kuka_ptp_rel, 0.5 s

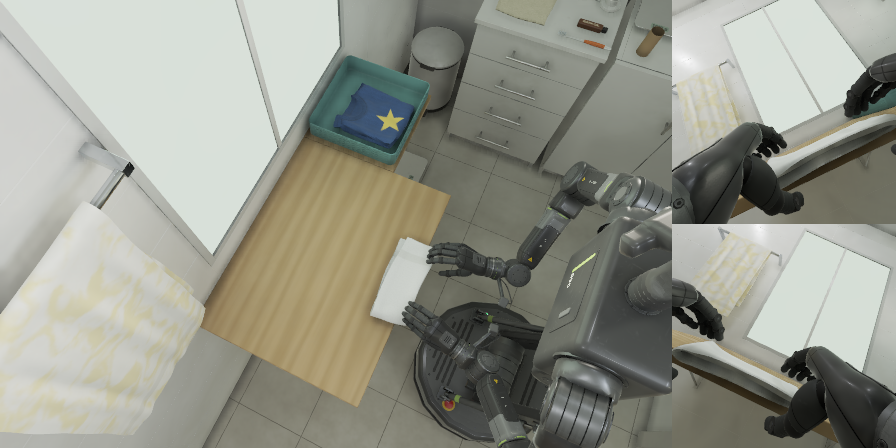R joints 13 37 -87 97 -89 -69 132, 329 -77 23, 77 32 -55, 57 2 82, 67, tips 14 6 125, 21 88 126, 4 88 125, -13 89 122, -27 89 109. L joints -15 25 -49 96 -114 -47 135, 324 73 23, 80 -26 -54, -57 -3 -82, 67, tips 15 -6 124, 21 -88 125, 4 -88 125, -13 -89 121, -26 -87 110. Torso joints 390. Base. Camera 329 426 1405, 22 -33 -92, -88 -47 -4

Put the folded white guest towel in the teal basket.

R: PTP_REL {A1 0.96, A2 -2.12, A3 0.04, A4 -5.29, A5 -2.59, A6 -0.71, A7 3.44}
R: GRIP(67.7)
R: SET_little({little_x 0.1, little_y -1.8, little_z 0.4})
L: PTP_REL {A1 3.27, A2 -0.50, A3 -1.54, A4 -4.89, A5 -2.57, A6 -2.32, A7 4.45}
L: GRIP(67.6)
